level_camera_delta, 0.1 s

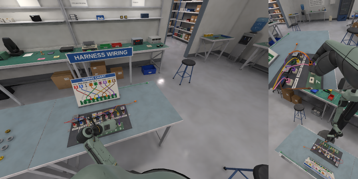R -191 714 406, -15 77 62, 98 4 19, 3, tips 18 40 149, 21 70 151, 8 54 76, -13 51 68. Base. Head 46 42. Camera 1660, 0 67 74, 100 0 0

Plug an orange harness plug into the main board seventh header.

R500500501500500500497t502508498i502491497m500499500r500500500 B494500497 E499500
